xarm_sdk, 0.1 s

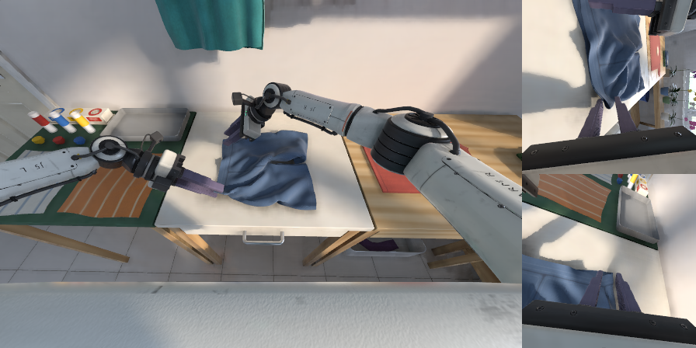R 623 122 839, 20 64 -74, 97 -1 25, 31. L 403 133 834, -1 -78 -62, -1 -62 78, 28. Base. Head 0 54. Camera 143 0 1283, 58 0 -81, 0 -100 0
right.set_servo_cartesian([622.9, 121.9, 838.7, 161.5, -38.4, 100.9])
right.set_gripper_position(205)
left.set_servo_cartesian([403.0, 132.8, 834.0, 128.4, 0.1, -0.9])
left.set_gripper_position(189)
base.move(0.0, 0.0, 0.0)
head.move(0.0, 54.5)

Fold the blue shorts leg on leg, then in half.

right.set_servo_cartesian([622.9, 118.9, 858.7, 161.6, -38.4, 100.9])
right.set_gripper_position(239)
left.set_servo_cartesian([403.0, 146.8, 844.0, 128.4, 0.1, -1.0])
